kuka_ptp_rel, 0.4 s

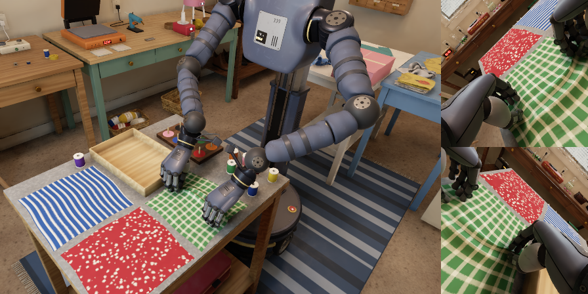R joints 49 1 -72 60 15 -53 56, 617 79 794, 5 5 -100, 97 22 6, 4, tips 16 40 123, 20 59 125, 4 59 125, -12 55 122, -27 57 109. L joints 59 46 -90 79 40 -30 50, 617 247 795, 5 -5 -100, -98 20 -6, 16, tips 15 -32 124, 21 -63 126, 4 -63 125, -12 -64 122, -28 -65 110. Torso joints 744. Base. Camera 1101 669 1525, -61 -53 -59, -69 72 7

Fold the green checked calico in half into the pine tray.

R: PTP_REL {A1 0.21, A2 0.40, A3 0.24, A4 1.39, A5 0.17, A6 -1.11, A7 -0.06}
R: GRIP(24.8)
R: SET_thumb({thumb_x -1.0, thumb_y -8.7, thumb_z 0.2})
R: SET_index({index_x 0.2, index_y 7.0, index_z -0.1})
R: SET_middle({middle_x 0.0, middle_y 7.4, middle_z 0.2})
R: SET_ring({ring_x 0.0, ring_y 12.4, ring_z 0.0})
R: SET_little({little_x -1.6, little_y 12.6, little_z 0.0})
L: PTP_REL {A1 0.52, A2 0.58, A3 0.16, A4 1.12, A5 0.35, A6 -0.77, A7 -0.15}
L: GRIP(25.3)
